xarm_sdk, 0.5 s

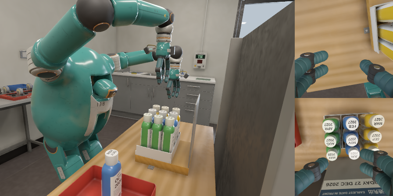R 441 -33 357, 2 0 -100, 2 100 0, 46, tips 0 -32 145, 12 31 146, -12 31 147. L 447 208 244, 0 0 -100, -28 -96 0, 46, tips 0 32 145, 12 -31 146, -12 -31 146. Base. Camera 610 -700 441, -31 92 -23, 94 33 5
right.set_servo_cartesian([440.7, -32.9, 356.8, 179.8, 0.9, 179.1])
right.set_gripper_position(308)
right.move_thumb(0.0, -31.6, 145.0)
right.move_index(11.5, 30.9, 146.4)
right.move_middle(-11.5, 31.4, 146.6)
left.set_servo_cartesian([447.4, 208.1, 244.1, -180.0, -0.1, -16.0])
left.set_gripper_position(311)
left.move_thumb(0.0, 32.3, 144.9)
left.move_index(11.5, -30.8, 146.4)
left.move_middle(-11.5, -31.0, 146.4)
base.move(0.0, 0.0, 0.0)

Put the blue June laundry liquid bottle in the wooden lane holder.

right.set_servo_cartesian([422.2, -41.7, 380.9, 180.2, 0.5, 179.1])
right.move_thumb(0.0, -31.7, 145.0)
right.move_index(11.5, 31.1, 146.4)
right.move_middle(-11.5, 31.0, 146.5)
left.set_servo_cartesian([447.7, 208.0, 244.6, -180.0, -0.2, -16.0])
left.move_thumb(0.0, 32.4, 144.8)
left.move_index(11.5, -30.9, 146.4)
left.move_middle(-11.5, -31.1, 146.3)
base.move(-0.1, -0.1, 0.0)
